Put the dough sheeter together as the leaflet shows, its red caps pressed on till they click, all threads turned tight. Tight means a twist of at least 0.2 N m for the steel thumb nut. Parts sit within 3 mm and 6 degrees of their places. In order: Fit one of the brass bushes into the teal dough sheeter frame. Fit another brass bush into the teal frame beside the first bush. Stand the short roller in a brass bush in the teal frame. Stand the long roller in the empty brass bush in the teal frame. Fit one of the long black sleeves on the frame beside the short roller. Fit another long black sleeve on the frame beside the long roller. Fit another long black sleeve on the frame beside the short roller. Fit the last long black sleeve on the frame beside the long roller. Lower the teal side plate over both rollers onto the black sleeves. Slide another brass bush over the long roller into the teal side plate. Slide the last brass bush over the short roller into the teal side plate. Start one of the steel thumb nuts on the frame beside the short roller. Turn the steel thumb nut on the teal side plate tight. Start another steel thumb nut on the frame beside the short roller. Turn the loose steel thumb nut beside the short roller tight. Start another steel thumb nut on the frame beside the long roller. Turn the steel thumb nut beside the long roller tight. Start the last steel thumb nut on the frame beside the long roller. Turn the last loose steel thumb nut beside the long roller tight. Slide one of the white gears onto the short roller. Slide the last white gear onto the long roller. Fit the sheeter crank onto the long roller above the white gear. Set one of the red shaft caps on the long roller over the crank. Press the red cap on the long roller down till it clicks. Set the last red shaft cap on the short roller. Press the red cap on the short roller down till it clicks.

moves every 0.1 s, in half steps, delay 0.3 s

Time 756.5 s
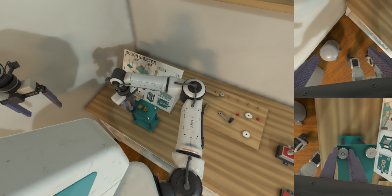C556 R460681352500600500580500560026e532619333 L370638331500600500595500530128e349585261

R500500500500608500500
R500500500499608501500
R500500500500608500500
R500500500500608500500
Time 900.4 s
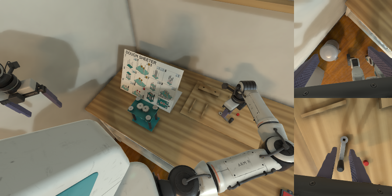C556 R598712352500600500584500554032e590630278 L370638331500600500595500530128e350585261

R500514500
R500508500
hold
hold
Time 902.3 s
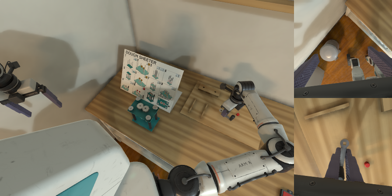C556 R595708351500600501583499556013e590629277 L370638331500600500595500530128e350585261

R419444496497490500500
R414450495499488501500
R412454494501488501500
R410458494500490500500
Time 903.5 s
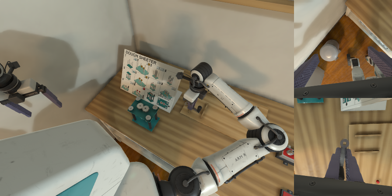C556 R539675348501600500567499575013e585628290 L370638331500600500595500530128e350585261

R404480494499490501500
R403482495500490500500
R401486494500490500500
R404490494499490501500e439480554
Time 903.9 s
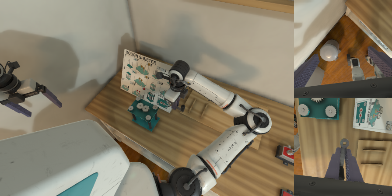C556 R517670346500600500561499580013e577625303 L370638331500600500595500530128e350585261

R419498496500492503500
R436508496
R465516497
R486518499
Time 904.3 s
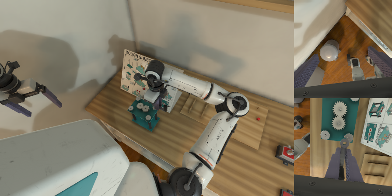C556 R496667345501600500554500584013e564621317 L370638331500600500595500530128e350585261

R497512500
R500504500500498500500
hold
hold
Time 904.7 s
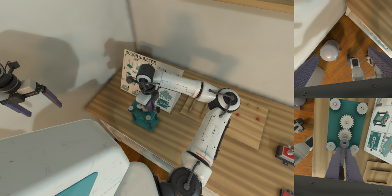C556 R489670345500600500554500584013e558621321 L370638331500600500595500530128e350585261

R491504505500502500500
R483510511
R487516509
R494520503
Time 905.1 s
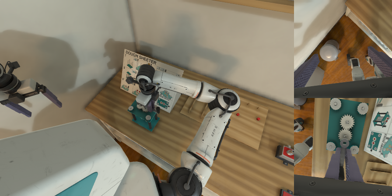C556 R489671345500600500553500585013e558621321 L370638331500600500595500530128e350585261

R499516501
R500512500
R500512500
R500512500
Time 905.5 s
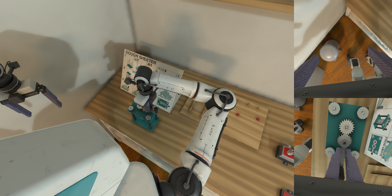C556 R486674346500600500554500584013e556623323 L370638331500600500595500530128e350585261

R500510500
R500510500500498500500
hold
hold
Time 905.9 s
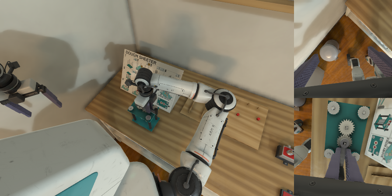C556 R486677346500600500554500584013e556624323 L370638331500600500595500530128e350585261

hold
hold
R500502500500500500519
hold
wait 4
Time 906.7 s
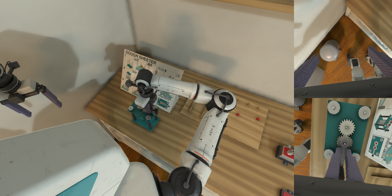C556 R486678346500600501553500585014e557624323 L370638331500600500595500530128e350585261

R500492500
R500478500
R511472509
R529474525
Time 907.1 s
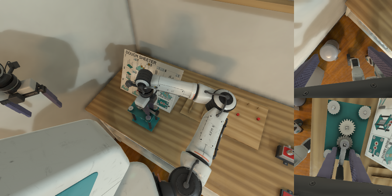C556 R486678346500600500553500585032e557624323 L370638331500600500595500530128e350585261

R549482544500504500500
R569490556500508500500
R583496560500508500500
R589502557501510499500
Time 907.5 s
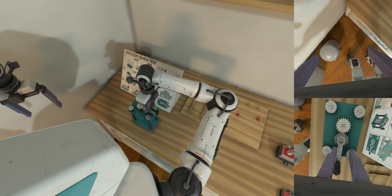C556 R489673349500600500553500585032e558623322 L370638331500600500595500530128e350585261

R592508551501512499500
R593510544499512499500
R595510540500510497500
R596512536501510499500
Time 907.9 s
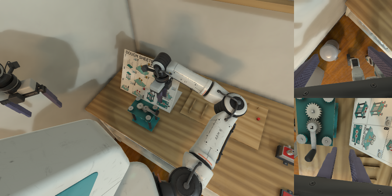C556 R509672363500600500560500580032e566624316 L370638331500600500595500530128e350585261

R599514530501512499500e525500474
R600516525501512499500e527498470
R600516519501510499500
R601520512500510500500
